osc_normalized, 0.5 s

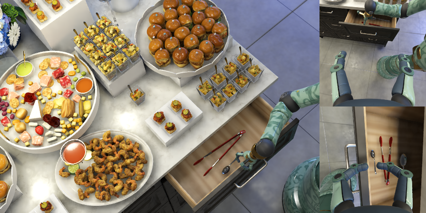R 431 -281 197, 43 -30 -85, 0 -94 33, 12, tips 0 -12 84, 0 11 85. L 285 92 475, 14 -74 -66, -99 -12 -7, 83, tips 0 50 96, 0 -49 97. Camera 889 126 1974, -19 -41 -89, -76 63 -13

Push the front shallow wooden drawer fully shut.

[0.014, 0.531, -0.247, -0.497, 0.002, -0.004, 0.84, 0.000, -0.005, -0.003, 0.000, -0.037, -0.005, 0.002, 0.007, -0.001, 0.000, 0.000, 0.000, -1.00, 0.000, 0.000, 0.000, 0.000, 0.000, 0.000]
